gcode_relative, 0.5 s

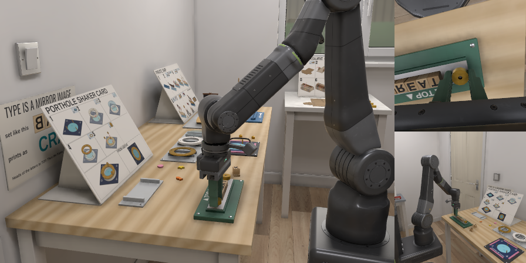R 403 127 42, 0 0 -100, 4 100 0, 26. Base. Camera 179 961 452, 30 -92 -26, -95 -31 -1

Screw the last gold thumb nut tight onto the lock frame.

G91 G1 X0.1 Y-0.8 Z0.3 A-0.1 B0.0 C-61.0 S21.5
